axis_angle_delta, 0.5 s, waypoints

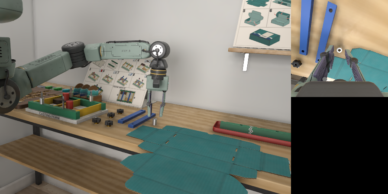R 653 -361 906, 0 0 -100, 33 -94 0, 33. Base. Camera -207 -740 1173, 87 44 -22, 46 -89 6

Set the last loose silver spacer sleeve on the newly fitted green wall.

position: -0.1 0.1 -3.2; rotation: -0.74 -0.68 0.03 0.3
base: 0.0 0.0 0.0
